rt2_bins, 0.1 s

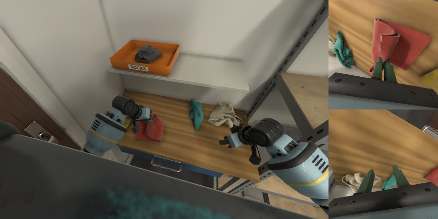R 457 -179 903, 33 22 -92, -57 82 -1, 48. L 484 208 883, 37 -33 -87, -6 93 -38, 6. Base. Head 15 47. Camera 85 21 1443, 66 18 -73, 26 -97 0

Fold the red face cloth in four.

0 128 128 128 128 128 128 144 128 133 123 123 129 127 241 128 128 128 128 128
